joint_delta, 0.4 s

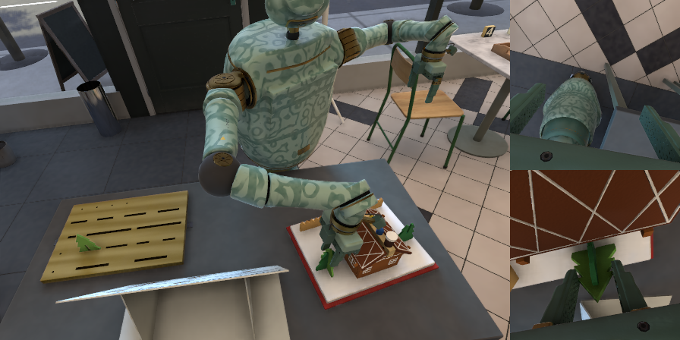R joints 99 40 -105 95 118 -102 17, 505 -242 71, -5 -15 -99, 94 -34 1, 39. L joints 137 103 -112 132 147 -137 145, 298 433 200, 0 0 -100, 88 -48 0, 110. Torso joints 296. Base. Camera 736 -600 763, -61 40 -69, 60 80 -7

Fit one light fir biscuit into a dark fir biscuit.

R500501500500499500499510 B500500500
